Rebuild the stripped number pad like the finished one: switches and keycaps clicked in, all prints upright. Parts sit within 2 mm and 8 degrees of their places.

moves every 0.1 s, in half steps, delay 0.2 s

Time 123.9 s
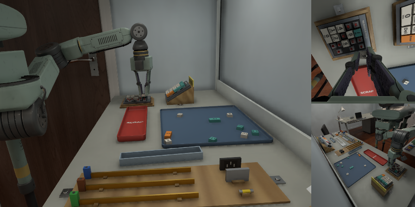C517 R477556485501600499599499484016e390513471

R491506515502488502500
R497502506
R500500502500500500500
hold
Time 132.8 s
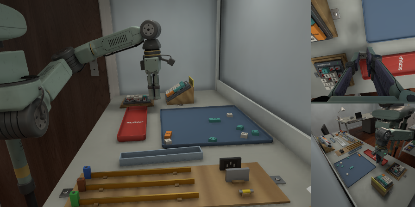C517 R490555464500600500479500402016e404518474

R453500548500572500500e452496496
R456500546500570502500e458500496
R454500546502570502500e458500494
R453502548502570500500e457498492
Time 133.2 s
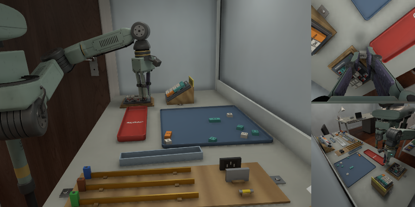C517 R480555474500600500432500426016e393518474

R453502548500570500500e458504494
R456504544500566500500e463494491
R462508539500556502500e469496491
R469508531500542500500
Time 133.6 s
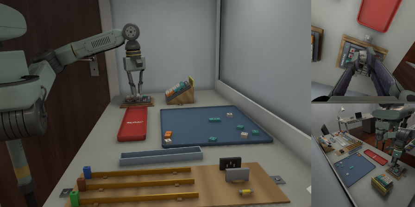C517 R470555485501600500404501471016e384519472

R482508520502526500500
R491504509502514500500
R496502502
hold
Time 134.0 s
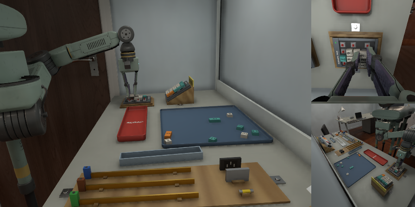C517 R464557491500600500400500498016e379520472

hold
hold
R502504500
R502508502
R500512500
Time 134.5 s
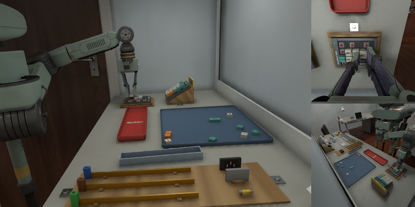C517 R464557491500600500400500499016e378520472

R500514500
R500510500
R500506500500500500510
R500502500500500500506
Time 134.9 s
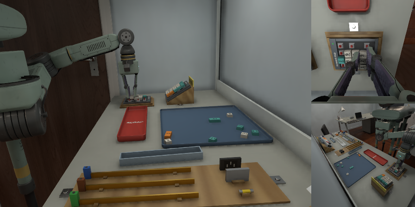C517 R464560491500600500400500499016e378522472

hold
hold
hold
hold
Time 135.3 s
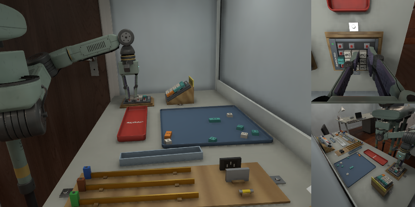C517 R464560491500600500400500499022e378522472

R500498500
R500494500
hold
R500496498
R500498500500500500486
hold
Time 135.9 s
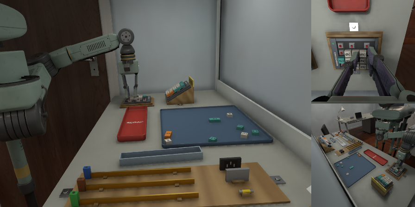C517 R464559491500600500400500499022e378521472

hold
hold
hold
hold
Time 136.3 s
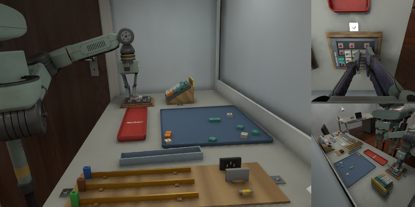C517 R464559491500600500400500499008e378521472

R500502500
R500510500
R500520498
R500526498
R502534500
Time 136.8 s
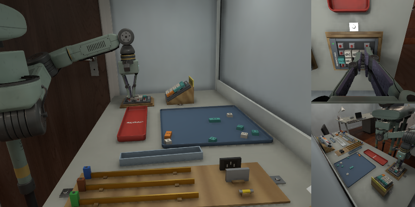C517 R464560491500600500400500499006e378522472

R502534500
hold
hold
R502512500
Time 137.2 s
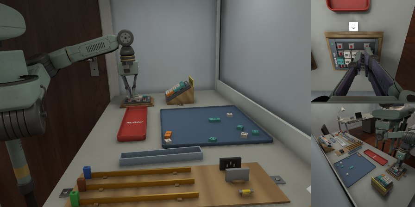C517 R464560491501600501400501499006e378522472

R502492498
R507484495
R515480485500500500519
R535484469500502500500
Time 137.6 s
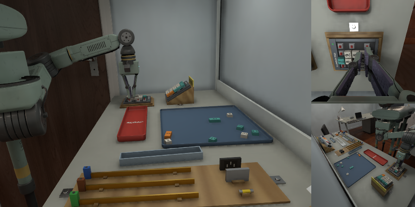C517 R464559491500600500400500499006e378522472

R555488453
R568492442500502500500
R576496437500502500500
R582498435500504500500
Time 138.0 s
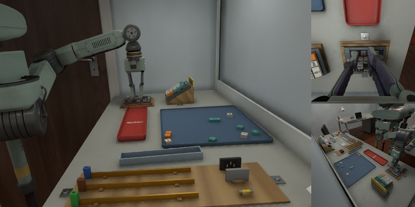C517 R473556483500600500400500500025e385519473

R580500437
R582500439498502498500
R583500443498504498500
R587500444
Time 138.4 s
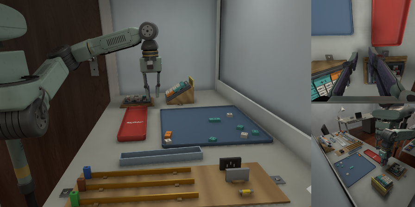C517 R490556469500600500400500502025e401516473

R585500446500502500500
R585500448
R587500450500504498500
R591500450
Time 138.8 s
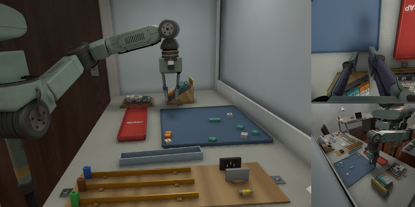C517 R509556456499600499400499505025e420514470

R589500454502502498500
R593500454502504498500
R590502458
R590508460500502498500
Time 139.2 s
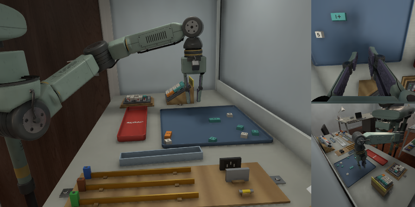C517 R529555445499600500400499507025e440514463

R592516462500504498500
R581520469
R562520478
R541516488
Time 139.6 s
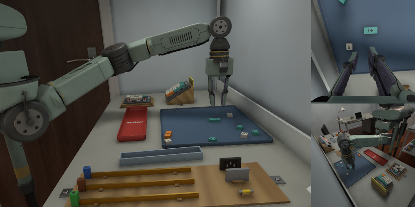C517 R549558436499600500400499509025e460517449

R520512496
hold
hold
hold
